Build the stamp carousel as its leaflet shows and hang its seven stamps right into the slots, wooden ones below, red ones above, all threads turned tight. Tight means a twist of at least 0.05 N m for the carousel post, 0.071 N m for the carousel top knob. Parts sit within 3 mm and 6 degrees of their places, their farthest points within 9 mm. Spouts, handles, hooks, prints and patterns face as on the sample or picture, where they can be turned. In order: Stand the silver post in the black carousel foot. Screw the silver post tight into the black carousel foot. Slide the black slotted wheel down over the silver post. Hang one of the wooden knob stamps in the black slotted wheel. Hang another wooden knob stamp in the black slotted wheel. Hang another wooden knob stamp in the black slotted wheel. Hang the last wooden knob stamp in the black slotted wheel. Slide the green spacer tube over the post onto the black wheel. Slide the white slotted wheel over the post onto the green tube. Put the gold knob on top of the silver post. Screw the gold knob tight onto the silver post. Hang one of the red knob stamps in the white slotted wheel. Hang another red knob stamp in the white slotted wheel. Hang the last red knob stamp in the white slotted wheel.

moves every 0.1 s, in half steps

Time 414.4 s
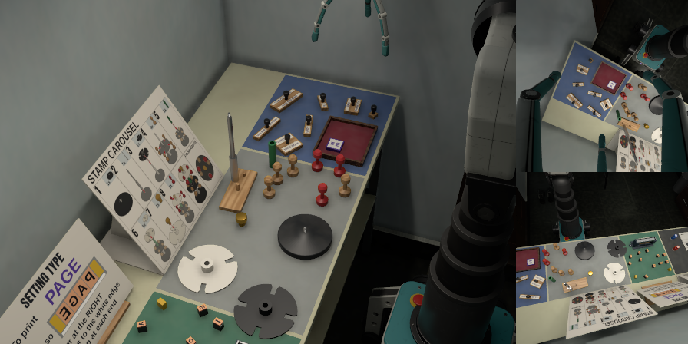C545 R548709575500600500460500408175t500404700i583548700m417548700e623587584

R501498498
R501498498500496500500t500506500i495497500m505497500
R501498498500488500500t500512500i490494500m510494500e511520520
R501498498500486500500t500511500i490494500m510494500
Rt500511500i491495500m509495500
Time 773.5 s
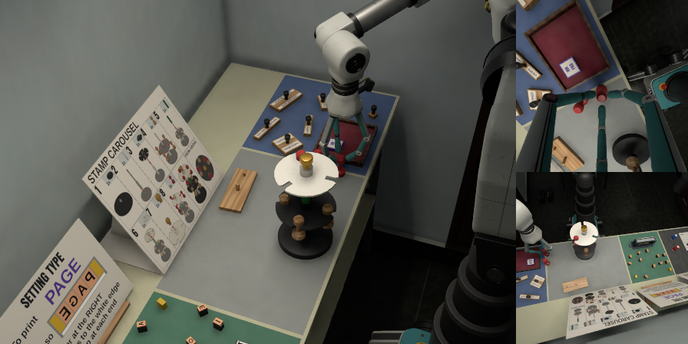C545 R539770537500600500517500402027t500479699i517510699m482510699e611668579

Rt500498501i503502501m498501501
R500506498
hold
hold
hold
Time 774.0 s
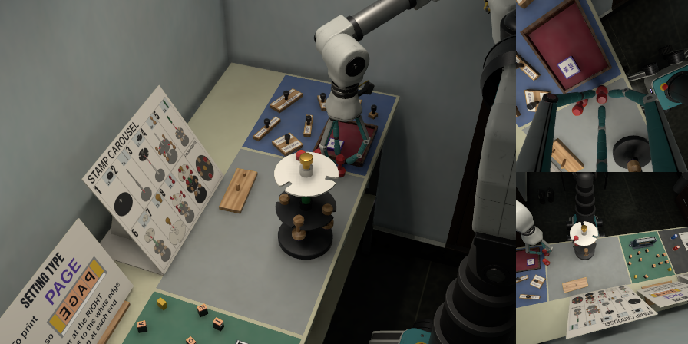C545 R538772537500600500517500402031t500478700i519511700m481511699e610669579

Rt500503500i498498500m502499500
R501498498500498500500t500509500i493496500m507496500
Rt500502499i498499499m502499499
Rt500506498i492496498m508496498
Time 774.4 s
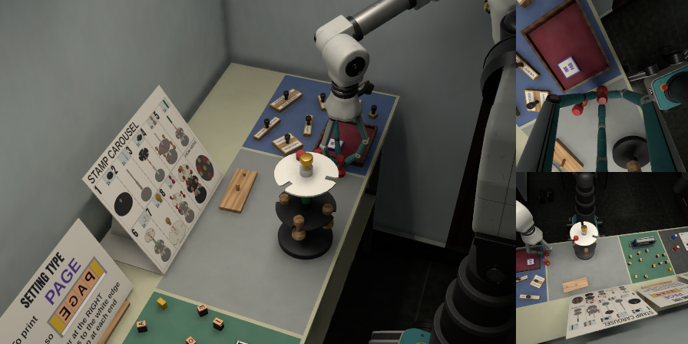C545 R538772537500600500518500402021t500483700i515509700m485508699e610669579

Rt500510497i487493496m513493496
R501496498t500511497i486492495m514492495
R501490498i486492495
R501480496500502500500
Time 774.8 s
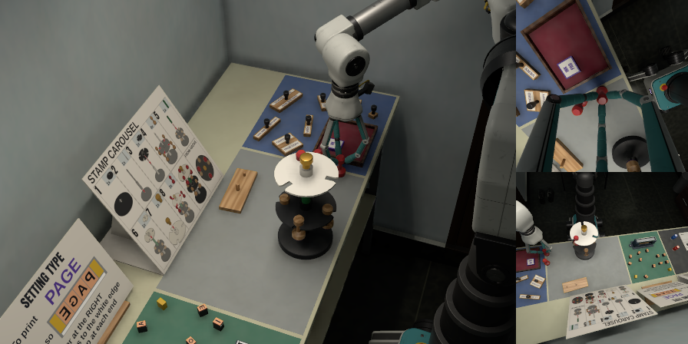C545 R539771537500600500518500402018t500485699i513508699m487507699e610669579

R501460494
R499440488
R501412469500498500500
R501392444
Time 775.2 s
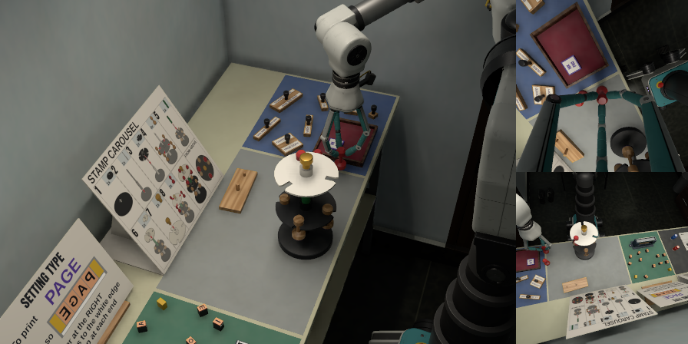C545 R538762534500600500518500402018t500485699i513508699m487507699e612667579

R502382419500496500500
R502382403e455470500
R502386393500496500500e438470498
R504392384500494498500e419464496
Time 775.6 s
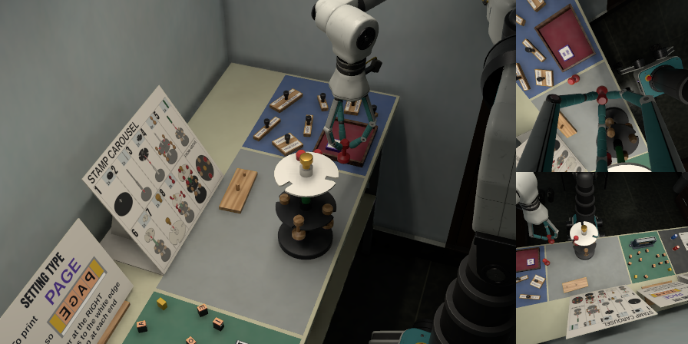C545 R538744520499600500520500402018t500485699i513508699m487507699e605662579

R506402375e404470492
R507412369500494498500e385470482
R507426361e370472473
R507442355500494500500
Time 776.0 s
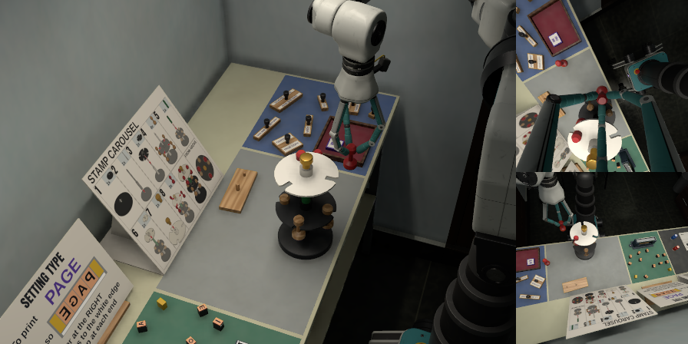C545 R539732502500600500522500402018t500485699i513508699m487507699e587657576

R503464354
R496482361500496500500m514494495
R486494394
R478500433
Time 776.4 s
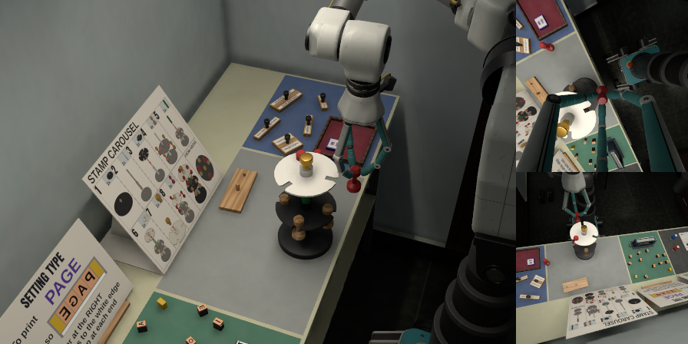C545 R539727481500600501524501403018t500485699i513508699m487508699e562655566

R476502469
R481500490498498500500
R487500499
R494498499
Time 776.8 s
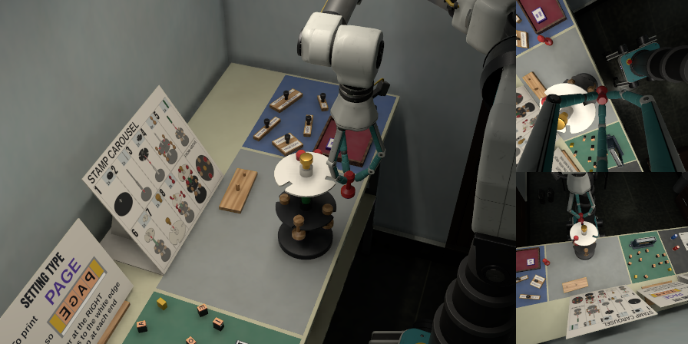C545 R535728478500600500525500403018t500485699i513508699m487508699e557655563

hold
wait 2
R494498499
R488498501
R476500503
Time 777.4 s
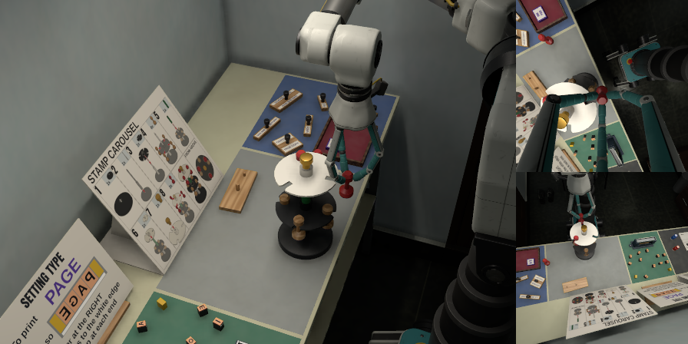C545 R534728478500600500525500403018t500485699i513508699m487508699e558656564

R469502507
R463504511502500500500
R463504511e502498501
R467506510
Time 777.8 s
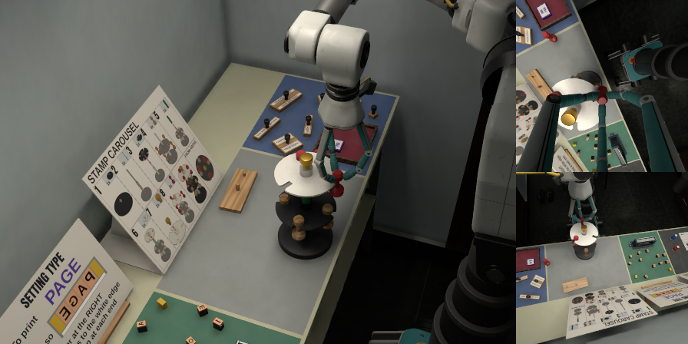C545 R529729480500600500525500403018t500485699i513508699m487508699e557656563

R475508508
R484508504
R494506501
R498504499
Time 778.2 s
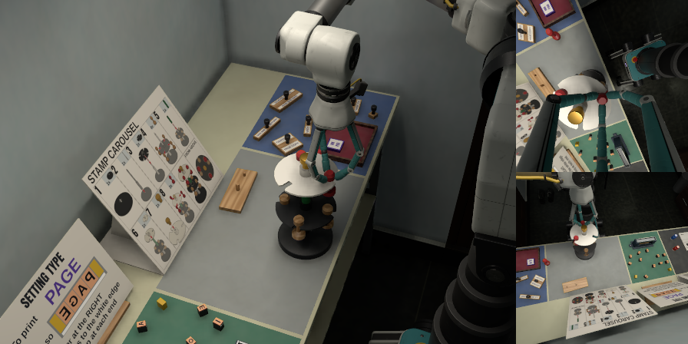C545 R526730481500600500525500403018t500485699i513508699m487508699e557656563

hold
hold
hold
Rt500507498i489494496m510495497
